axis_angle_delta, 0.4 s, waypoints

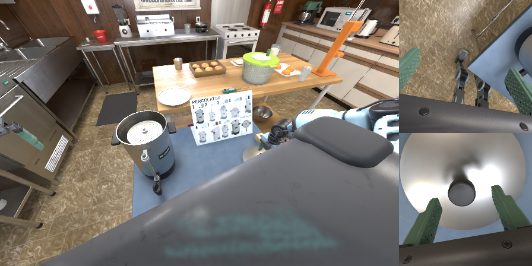R 298 -562 80, 1 -1 -100, -100 1 -1, 65. L 485 331 411, -1 0 -100, 31 -95 0, 110. Base. Head -27 47. Camera 86 -36 719, 60 -30 -74, -45 -89 0

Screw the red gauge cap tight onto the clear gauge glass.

right position: 0.7 0.3 -3.6; rotation: -0.63 0.35 -0.70 0.4
base: 0.0 0.0 0.0
